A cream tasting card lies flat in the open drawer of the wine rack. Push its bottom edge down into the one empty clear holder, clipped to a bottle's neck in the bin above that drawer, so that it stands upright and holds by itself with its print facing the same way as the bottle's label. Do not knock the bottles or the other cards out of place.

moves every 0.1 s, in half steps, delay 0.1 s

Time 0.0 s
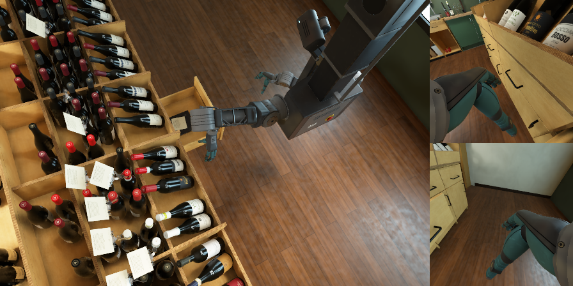C567 R595906524462592486473504596096t515488623i521606624m504606625r487607622e705888484 L509906410463593495463490592096t515512623i521394624m504394625r487393622e503784395

hold
R500496500 L500496500
R500486500e500486500 L500486500e500486500
R500472500e500470500 L500472500e500472500
R500458500e500460500 L500460500e500460500
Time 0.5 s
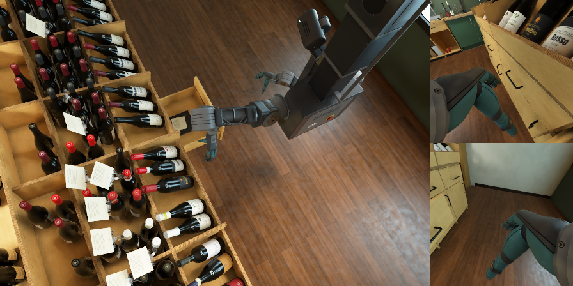C567 R595904524462592486473504596096t515488623i521606624m504606625r487607622e705887485 L509904410463593495462490592096t515512623i521394624m504394625r487393622e503783396

R500450500e498460500 L500450500e502448502
R500450500e496460501 L500450500e502448502
R500458500e498460500 L500456500e500456502
R500462500e500460500 L500460500e500460500
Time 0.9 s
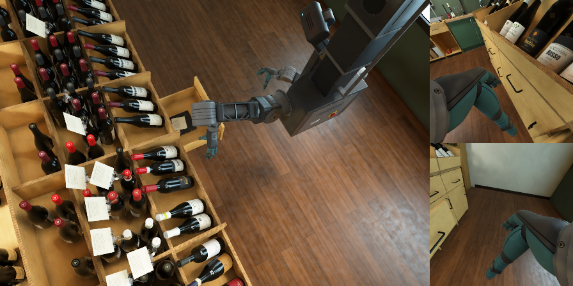C567 R595893524462592486473504596096t515488623i521606624m504606625r487607622e704878485 L509894410463593495462490592096t515512623i521394624m504394625r487393622e504772396

R500462500e500460500 L500462500e500462500
R500460500e500460500 L500462500e500462500
R500462500e500460500 L500462500e500462500
R500464500e500460500 L500462500e500464498
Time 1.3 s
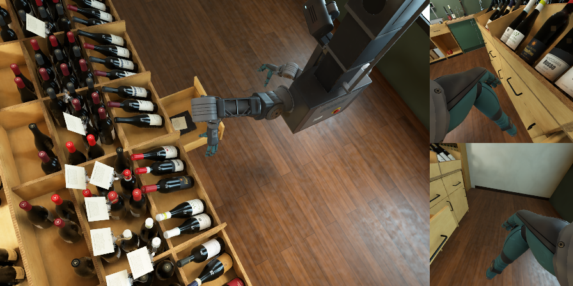C567 R595884524462592486473504596096t515488623i521606624m504606625r487607622e704869485 L509885410463593495462490592096t515512623i521394624m504394625r487393622e504764396

R500462500e500460500 L500460500e500462500
R500460500e500460500 L498460500e500460500
R500462500e500460500 L498464500e498464500
R500470500e504460499 L500472500e495474497
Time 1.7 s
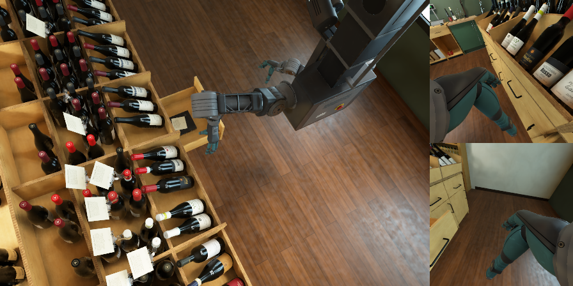C567 R595876524462592486473504596096t515488623i521606624m504606625r487607622e704861485 L509876410463593495462490592096t515512623i521394624m504394625r487393622e504755396

R500484500e504470499 L502484500e495486497
hold
hold
hold
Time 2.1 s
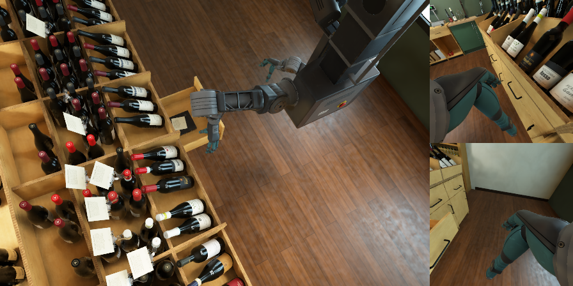C567 R595873524462592486473504596096t515488623i521606624m504606625r487607622e705854485 L509874410463593495462490592096t515512623i521394624m504394625r487393622e503752395

hold
hold
B500500503
B500501512
B500502526
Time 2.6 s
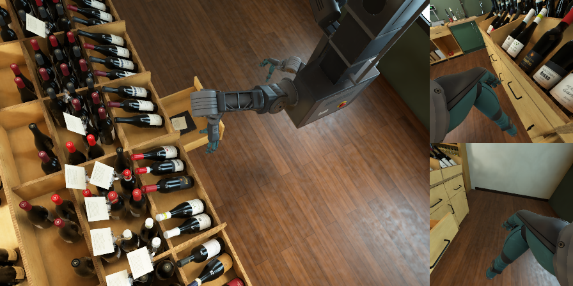C567 R595873524462592486473504596096t515488623i521606624m504606625r487607622e705855485 L509873409463593495462490592096t515512623i521394624m504394625r487393622e503751395

B500503539
B500504550
B500504559
B501505567
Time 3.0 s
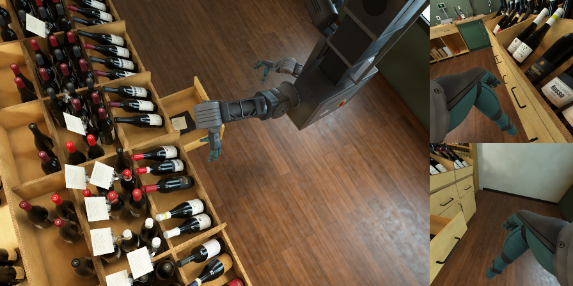C567 R585873519464592482463504593096t515488623i521606624m504606625r487607622e698855491 L512873395464593491452490587096t515512623i521394624m504394625r487393622e508751380

B501505572
L498498500 B501505574
B502505574
B502505571
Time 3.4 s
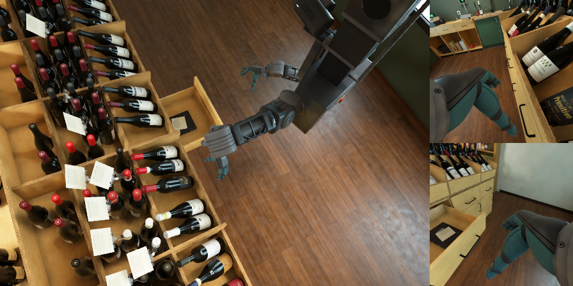C567 R567873505469592475444504583096t515488623i521606624m504606625r487607622e684855502 L522873368467593483435490575096t515512623i521394624m504394625r487393622e521751353

B501505565
B501504557
R502500500 B502503548
B502502536
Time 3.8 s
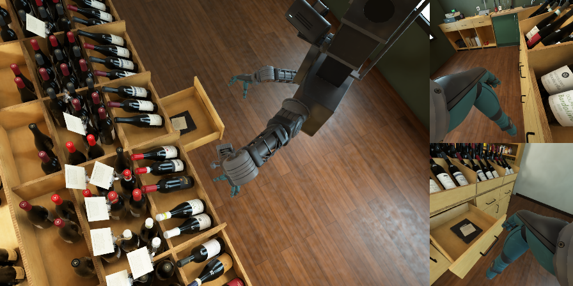C567 R553873489475592469429504570096t515488623i521606624m504606625r487607622e668855510 L536873346471593477421490561096t515512623i521394624m504394625r487393622e539751332

B501501523
B500501511
B501502508
B505506516
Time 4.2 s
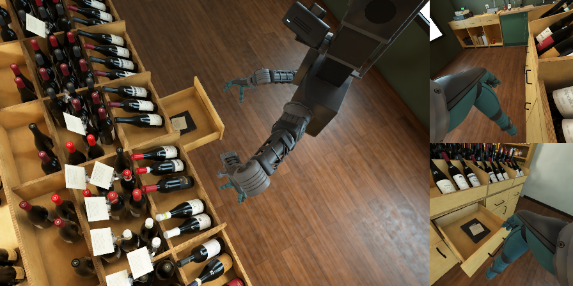C567 R548873482477592467423504564096t515488623i521606624m504606625r487607622e661855512 L543873339472593475417490554096t515512623i521394624m504394625r487393622e547751324

B508512530
B512517543
B516520554
B519522563
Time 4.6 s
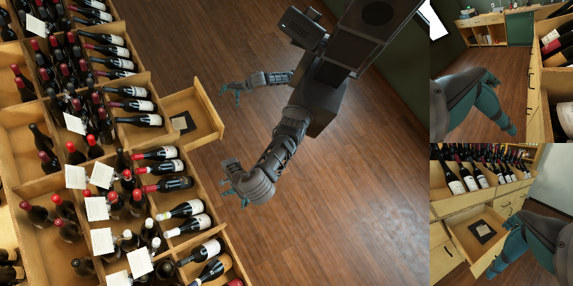C567 R540873472480592465418504557096t515488623i521606624m504606625r487607622e650855512 L547873329475593472412490547096t515512623i521394624m504394625r487393622e551751315

B522524569
B524525573
B526524575
B528521574
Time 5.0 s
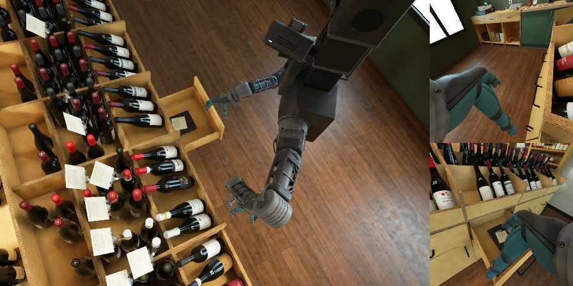C567 R521873448487592462408504539096t515488623i521606624m504606625r487607622e621855509 L557873309481593468405490528096t515512623i521394624m504394625r487393622e565751296

B527519569
B525516563
B523512555
B519509545
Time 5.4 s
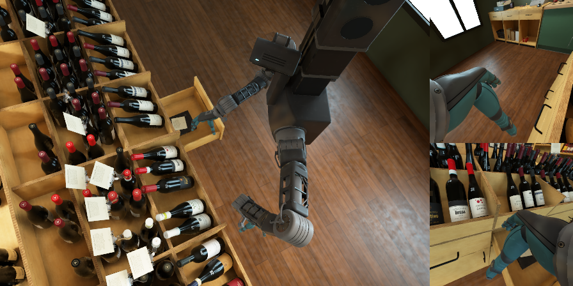C567 R506873421496592460402504519096t515488623i521606624m504606625r487607622e591855502 L570873292488593464401490507096t515512623i521394624m504394625r487393622e581751282

B514507533
B508504521
hold
hold
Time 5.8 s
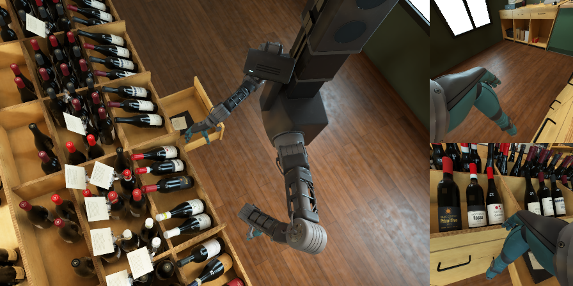C567 R500873407500592460400504508096t515488623i521606624m504606625r487607622e576855497 L578873286492593463401490497096t515512623i521394624m504394625r487393622e589751277

hold
hold
hold
hold
